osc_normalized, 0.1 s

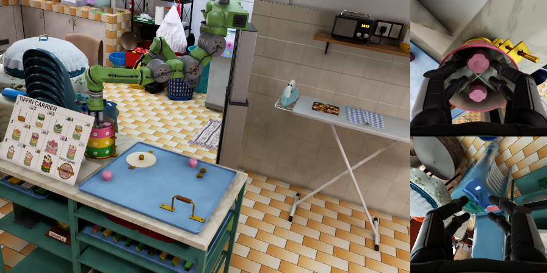R 517 -265 992, 52 -9 -85, -39 86 -33, 35, tips 18 -26 147, 18 25 146, -18 25 146, -18 -26 146. L 605 506 963, 3 0 -100, 38 -93 1, 43, tips 18 30 147, 18 -30 147, -18 -29 146, -18 29 146. Base. Camera 189 2063 1761, -6 -89 -46, -99 1 11

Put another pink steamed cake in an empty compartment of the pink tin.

[0.000, 0.000, 0.000, 0.000, 0.000, 0.000, 0.44, 0.000, 0.000, 0.000, 0.000, 0.000, 0.000, 0.000, 0.000, 0.000, 0.000, 0.000, 0.000, -0.001, 0.002, 0.054, 0.000, 0.000, 0.000, 0.29, 0.000, 0.000, 0.000, 0.000, 0.000, 0.000, 0.000, 0.000, 0.000, 0.000, 0.000, 0.000, 0.000, 0.000, 0.000]
